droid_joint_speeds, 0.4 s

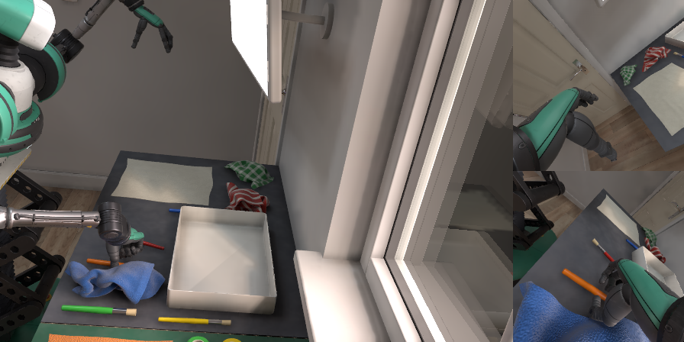R joints 40 79 -43 106 112 -63 -72, 429 -300 9, 2 -1 -100, 11 99 -1, 14, tips 17 27 107, 17 67 107, 6 44 74, -10 40 66, -21 39 60. L joints -4 86 65 111 92 -103 17, 392 433 380, 0 0 -100, -100 0 0, 96, tips 15 12 123, 21 -106 124, 4 -106 125, -13 -107 122, -28 -104 102. Torso joints 185. Base. Camera 620 -1323 808, 10 89 -44, 99 -5 13

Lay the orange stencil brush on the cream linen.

[-0.03, -0.03, -0.02, -0.03, -0.02, 0.03, -0.04, 0.86, 0.000, 0.000, 0.000, 0.000, 0.000, 0.000, 0.000, 0.000, 0.000, 0.000, 0.000, 0.000, 0.000, 0.000, 0.000, 0.00, 0.00, 0.00, 0.00, 0.00, 0.00, 0.00, 0.00, 0.000, 0.000, 0.000, 0.000, 0.000, 0.000, 0.000, 0.000, 0.000, 0.000, 0.000, 0.000, 0.000, 0.000, 0.000, 0.000, 0.000, 0.000, 0.000]
